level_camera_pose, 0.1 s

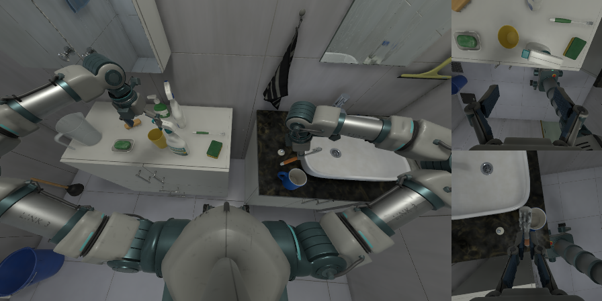R 292 531 251, 39 92 -9, -18 -3 -98, 9. L -301 465 344, 0 100 0, 100 0 -2, 96. Base. Camera 1625, 0 89 45, 100 0 0
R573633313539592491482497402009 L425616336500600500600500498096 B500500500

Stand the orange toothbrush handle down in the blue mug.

R575632312541591490482498402000
